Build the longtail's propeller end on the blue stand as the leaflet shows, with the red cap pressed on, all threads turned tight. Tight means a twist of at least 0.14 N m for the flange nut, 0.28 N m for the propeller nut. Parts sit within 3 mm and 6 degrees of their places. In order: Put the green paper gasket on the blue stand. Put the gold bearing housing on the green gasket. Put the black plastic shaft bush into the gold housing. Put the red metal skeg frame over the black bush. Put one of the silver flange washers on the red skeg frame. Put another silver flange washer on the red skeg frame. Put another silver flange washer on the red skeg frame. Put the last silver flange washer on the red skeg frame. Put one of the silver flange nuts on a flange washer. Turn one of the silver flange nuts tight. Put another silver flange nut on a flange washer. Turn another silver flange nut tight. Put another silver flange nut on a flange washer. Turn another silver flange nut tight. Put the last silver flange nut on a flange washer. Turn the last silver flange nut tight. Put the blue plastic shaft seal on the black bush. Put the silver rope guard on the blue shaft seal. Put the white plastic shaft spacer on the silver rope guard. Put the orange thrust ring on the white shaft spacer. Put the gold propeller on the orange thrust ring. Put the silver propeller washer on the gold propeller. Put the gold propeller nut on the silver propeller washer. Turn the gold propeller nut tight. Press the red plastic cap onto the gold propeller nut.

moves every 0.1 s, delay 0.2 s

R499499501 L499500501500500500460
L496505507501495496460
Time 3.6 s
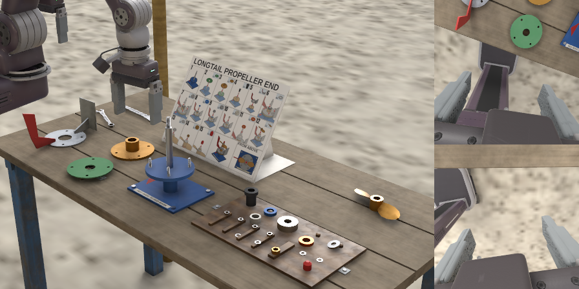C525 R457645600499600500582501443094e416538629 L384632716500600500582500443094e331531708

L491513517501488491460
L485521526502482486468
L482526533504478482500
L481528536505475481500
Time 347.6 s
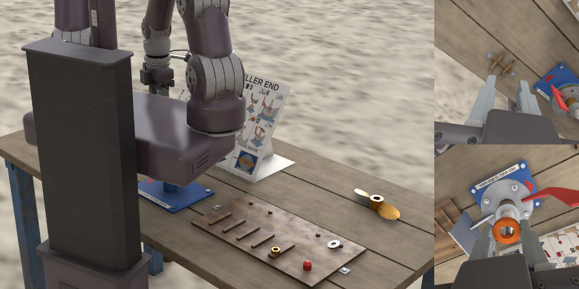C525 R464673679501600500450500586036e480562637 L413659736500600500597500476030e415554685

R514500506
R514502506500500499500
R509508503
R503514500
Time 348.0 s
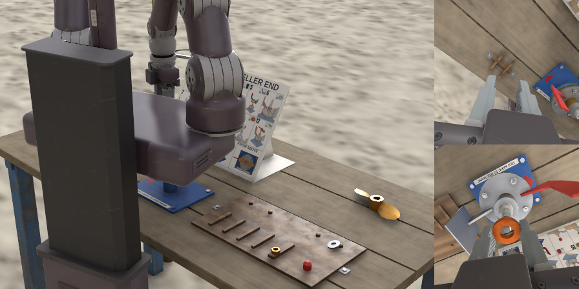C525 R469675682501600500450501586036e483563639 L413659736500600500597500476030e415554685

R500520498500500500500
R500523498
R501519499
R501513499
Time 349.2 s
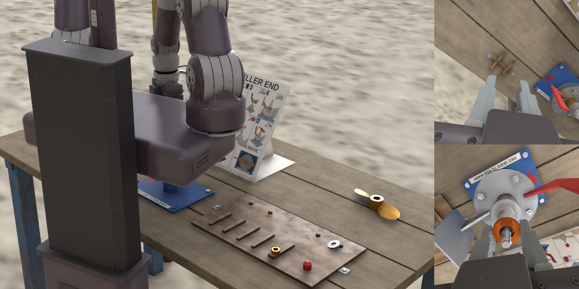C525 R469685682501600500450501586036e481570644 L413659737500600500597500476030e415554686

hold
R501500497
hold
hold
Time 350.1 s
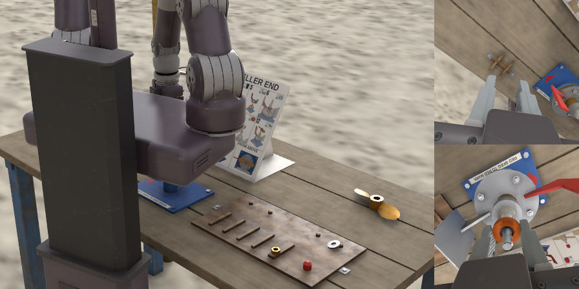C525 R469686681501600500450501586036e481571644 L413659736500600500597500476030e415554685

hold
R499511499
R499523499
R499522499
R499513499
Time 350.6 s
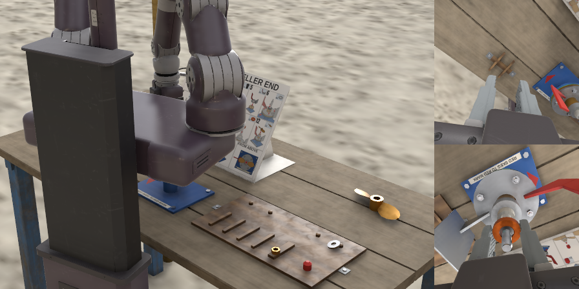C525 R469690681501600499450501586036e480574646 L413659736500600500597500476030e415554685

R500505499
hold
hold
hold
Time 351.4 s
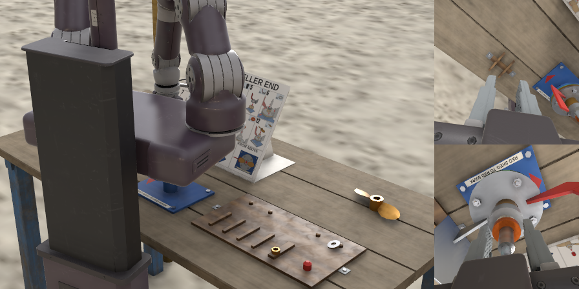C525 R469695682501600499450501586049e480577648 L413659736500600500597500476030e415554686

hold
hold
hold
hold
R510493505
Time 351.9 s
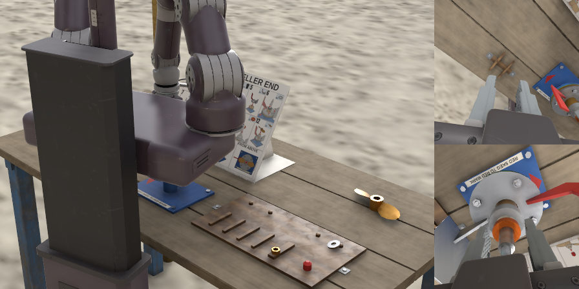C525 R469694682501600500450501586049e480577648 L413659736500600500597500476030e415554685

R522488510500501500503
R537489511500504500500
R548494508500509500500
R557501503500515500500
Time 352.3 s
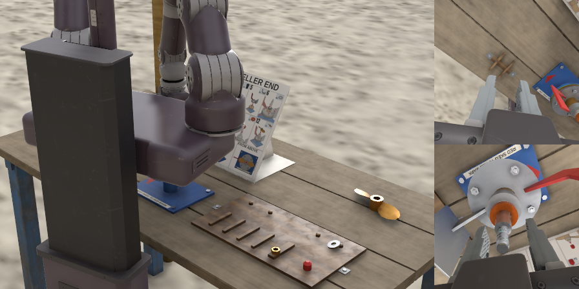C525 R478691685501600499452501588052e486575649 L413659736500600500597500476030e415554685

R562508498501520500500
R564511496501522499500
R564512494500522499500
R564512494500522499500
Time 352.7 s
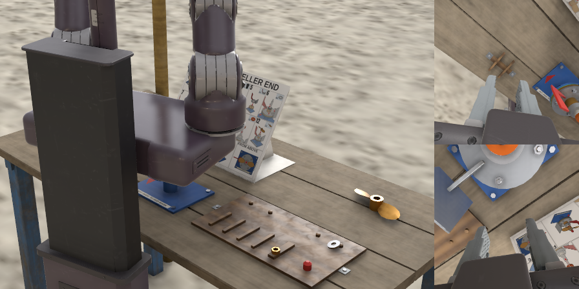C525 R503694686500600500476500597052e502576650 L413659736500600500597500476030e415554685

R564512494500522499500
R564512493500522499500
R564514490500522499500
R563514487500522499500
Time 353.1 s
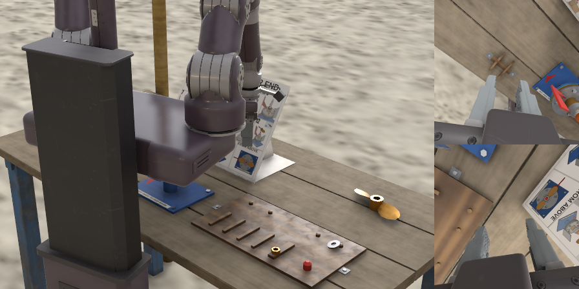C525 R533700683499600499512501599052e520580651 L413659737500600500597500476030e415554685

R563514485500522499500
R562515484500522499500
R561515482500522499500
R561515480500522498500
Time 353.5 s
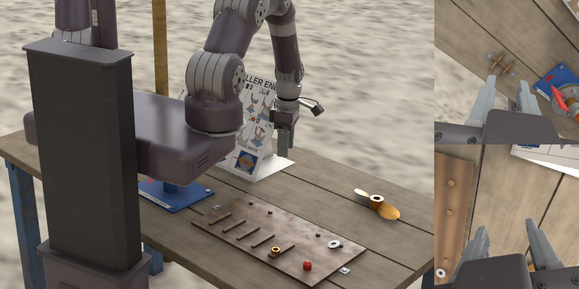C525 R556705678499600499539501592052e537588648 L413659736500600500597500476030e415554685

R560515479500522498500
R559516477500522499500
R559517476501523499500
R558517475501523499500
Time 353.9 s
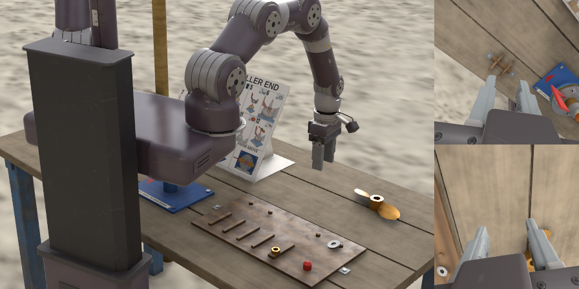C525 R584713668499600499569501572052e552598641 L413659736500600500597500476030e415554685

R556516475500522499500
R550515477500519499500
R541512480500516499500
R524507488500509498500
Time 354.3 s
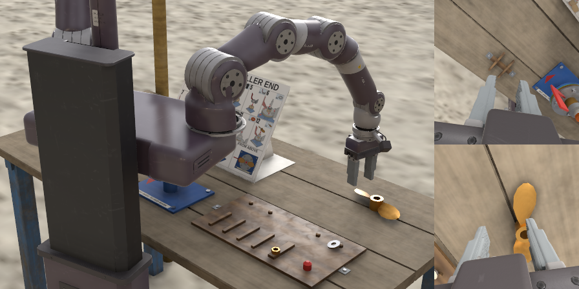C525 R606720659499600500587501549052e564611632 L413659736500600500597500476030e415554685

hold
R500499499500501499500
hold
hold
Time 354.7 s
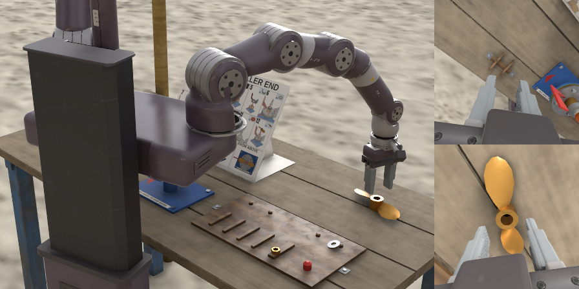C525 R610721657500600500590500544052e567616630 L413659736500600500597500476030e415554685

hold
hold
R499499500
hold
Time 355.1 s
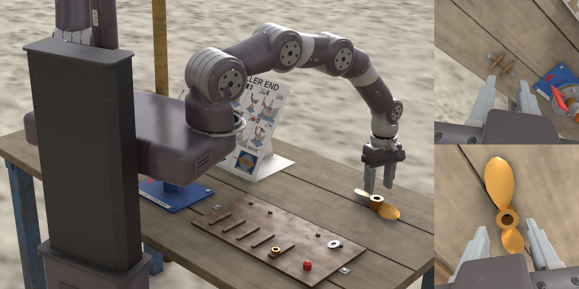C525 R610721657500600500590500543052e567616630 L413659736500600500597500476030e415554685

R499499500
hold
hold
R499512500
R500525500
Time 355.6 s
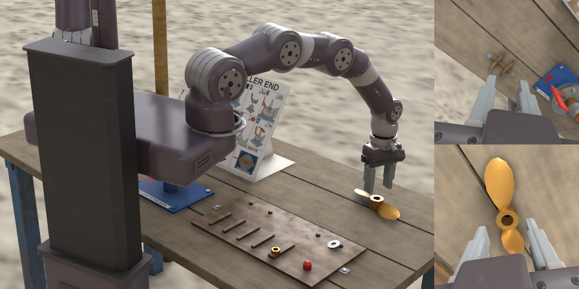C525 R610721657500600500590500543052e567616630 L413659736500600500597500476030e415554685

R499529500
R500524500
R499514499
hold
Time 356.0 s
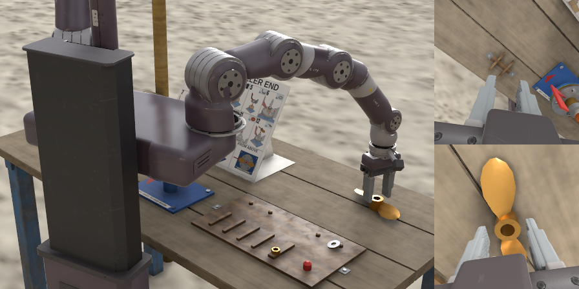C525 R610731657500600499590501543052e566628630 L413659736500600500597500476030e415554685

hold
hold
R500499500500500500460
R500499500500500500460
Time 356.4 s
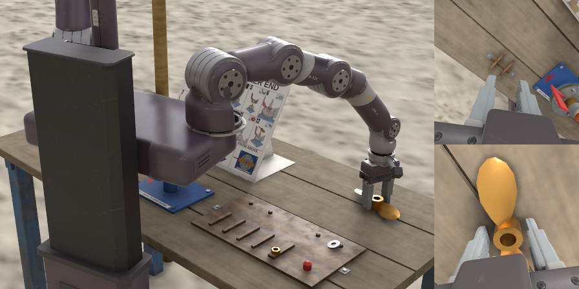C525 R610733657500600500590500543052e566629630 L413659736500600500597500476030e415554685

R499499499500500500462
R499499499
hold
hold
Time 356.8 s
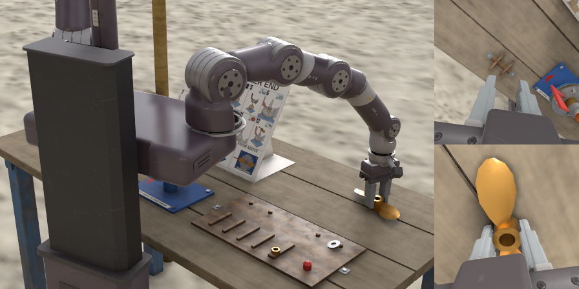C525 R610733657500600499590500543036e566629630 L413659736500600500597500476030e415554685

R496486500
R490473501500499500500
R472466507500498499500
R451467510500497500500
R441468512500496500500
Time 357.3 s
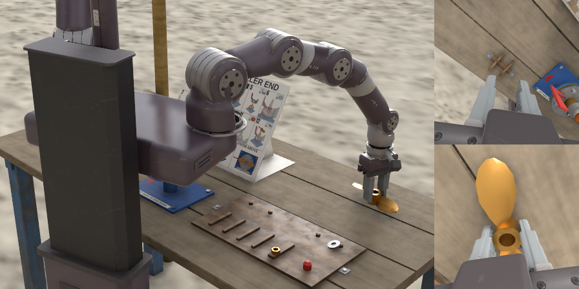C525 R602724659501600500589499545036e565616632 L414659736500600500597500476030e415554685

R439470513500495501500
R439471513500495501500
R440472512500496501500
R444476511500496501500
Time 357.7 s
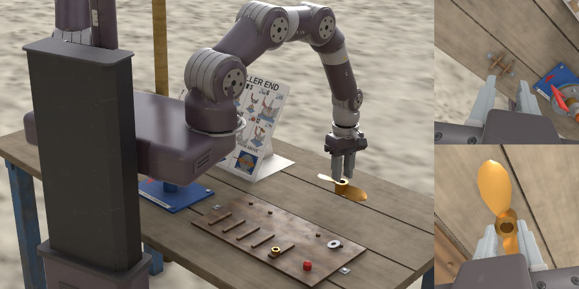C525 R577711665502600500586498551000e552596638 L413659736500600500597500476030e415554685

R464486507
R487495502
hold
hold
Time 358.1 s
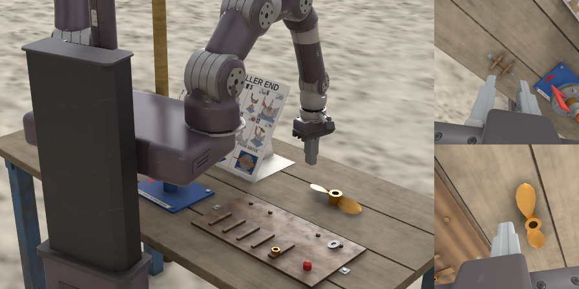C525 R565706668502600500585499553000e543587641 L413659736500600500597500476030e415554685

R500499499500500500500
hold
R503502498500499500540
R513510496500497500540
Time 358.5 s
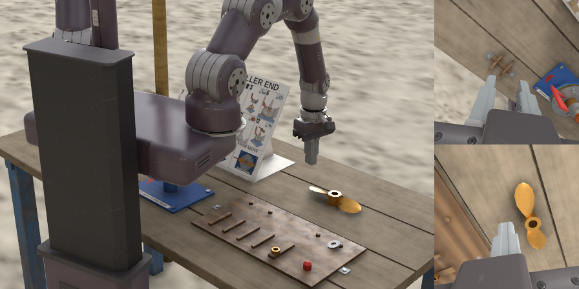C525 R565706668501600500585499553000e543587641 L413659736500600500597500476030e415554685

R523518494500495500540
R531524493500493500522
R532526492500492500500
R529524492500493500500
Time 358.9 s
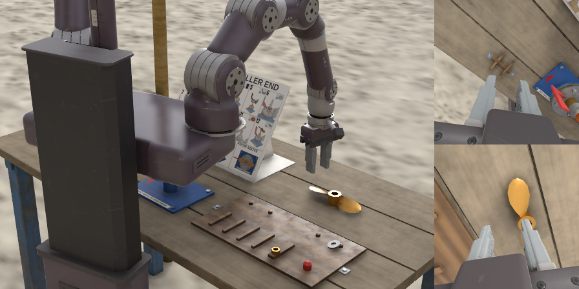C525 R574713666501600500581500559053e549595641 L413659736500600500597500476030e415554685

R522517494501495500500
R511508497
hold
R500499499500500499500
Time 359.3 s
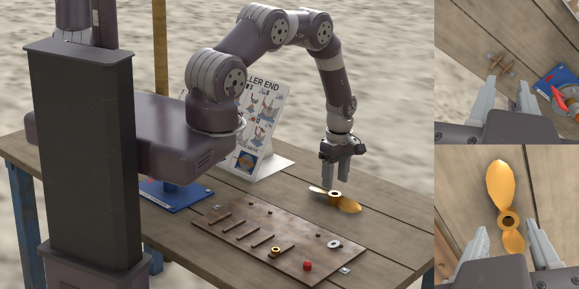C525 R583721664499600500576500565053e555604639 L413659736500600500597500476030e415554685

hold
hold
R500512500
R500525500
